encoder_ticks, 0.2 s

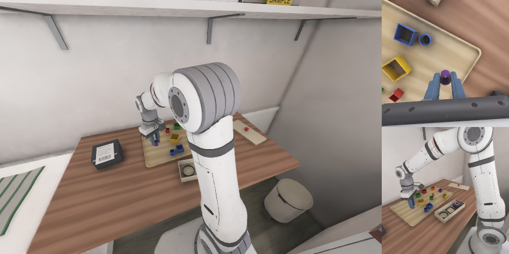R joints -16 13 107 0 60 -17, 509 132 91, 0 0 -100, -55 84 0, 20. Torso joints 396. Base. Camera 5 121 560, 74 -27 -62, -34 -94 0
1861,2198,3265,2047,2727,1858,20,396,0,0,2048

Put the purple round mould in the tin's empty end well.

1891,2119,3366,2046,2707,1830,18,396,0,0,2048
